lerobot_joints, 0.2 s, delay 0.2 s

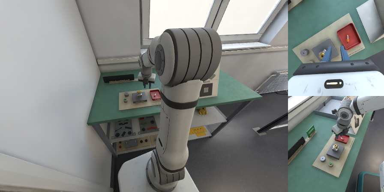R joints 10 8 112 -9 48 -149, 530 -106 119, 20 -15 -97, -58 -82 1, 28. Torso joints 383. Camera 1 121 560, 68 -26 -68, -35 -94 0
{"j1.pos": 9.6, "j2.pos": 7.6, "j3.pos": 111.9, "j4.pos": -9.1, "j5.pos": 47.8, "j6.pos": -149.0, "grip.pos": 26, "t1.pos": 383.1}

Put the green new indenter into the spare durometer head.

{"j1.pos": -0.6, "j2.pos": 12.3, "j3.pos": 104.4, "j4.pos": -2.4, "j5.pos": 61.2, "j6.pos": -142.6, "grip.pos": 26, "t1.pos": 383.1}
